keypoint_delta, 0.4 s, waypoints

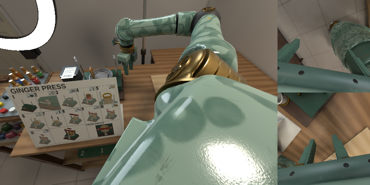R -54 404 490, -1 100 2, 44 -1 90, 40. L -244 627 -330, 1 100 0, 45 0 89, 110. Base. Head -63 51. Camera 1408, 0 77 63, 100 0 0

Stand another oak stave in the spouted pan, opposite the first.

R650526491485500510517501486 L500500500 B500500500
